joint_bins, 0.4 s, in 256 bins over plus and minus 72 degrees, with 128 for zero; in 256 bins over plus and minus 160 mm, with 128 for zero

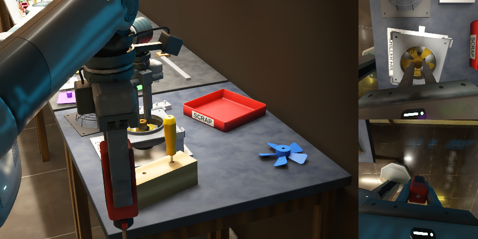R joints 151 63 -111 125 -49 102 -128, 367 -332 357, 0 0 -100, 17 -99 0, 42. L joints 77 89 -75 131 91 -91 164, 383 466 86, 0 0 -100, 84 54 0, 27. Torso joints 600. Base. Camera 422 -1021 777, 4 91 -42, 100 -6 -3

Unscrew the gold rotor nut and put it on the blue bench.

128 128 128 128 128 128 128 62 128 128 128 128 128 128 128 83 128 128 128 128
